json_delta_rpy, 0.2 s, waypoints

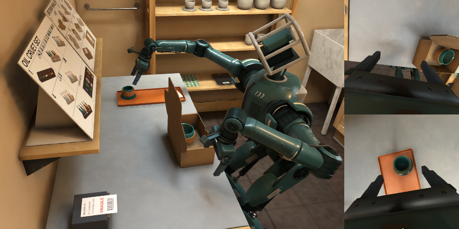R 642 -395 970, 45 0 -89, 1 -100 1, 104. L 416 355 1012, 18 -24 -95, 5 -97 25, 110. Base. Camera 714 1115 1728, -16 -82 -55, -98 17 3

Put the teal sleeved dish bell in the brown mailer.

{"right": {"position": {"x": 7.2, "y": -6.9, "z": -0.1}, "rotation": {"roll": -0.3, "pitch": -0.4, "yaw": -0.8}}, "left": {"position": {"x": 0.0, "y": 0.0, "z": -0.1}}}
